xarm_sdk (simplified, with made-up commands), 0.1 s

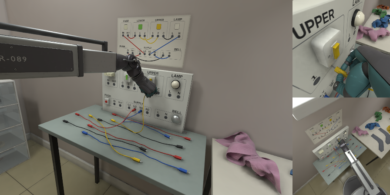R 795 57 982, 41 41 -82, 50 -85 -17, 0, tips 18 35 105, 19 59 103, 7 32 73, -8 30 66, -17 31 59. Base. Camera 239 -446 1191, 70 65 -29, 70 -71 8
arm.set_servo_cartesian([794.9, 57.4, 982.1, -168.2, -33.1, 24.1])
arm.set_gripper_position(0)
arm.move_thumb(18.2, 35.2, 104.7)
arm.move_index(18.8, 59.0, 103.4)
arm.move_middle(6.8, 32.4, 73.0)
arm.move_ring(-7.8, 29.7, 66.5)
arm.move_little(-17.2, 30.9, 59.3)
base.move(0.0, 0.0, 0.0)

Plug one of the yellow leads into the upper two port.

arm.set_servo_cartesian([799.7, 59.0, 981.8, -168.2, -33.4, 24.5])
arm.set_gripper_position(2)
arm.move_thumb(19.0, 39.7, 102.8)
arm.move_index(19.1, 55.1, 101.2)
arm.move_middle(6.8, 32.5, 72.8)
arm.move_ring(-8.4, 29.5, 64.6)
arm.move_little(-16.2, 31.1, 59.9)
base.move(0.1, 0.1, 0.0)
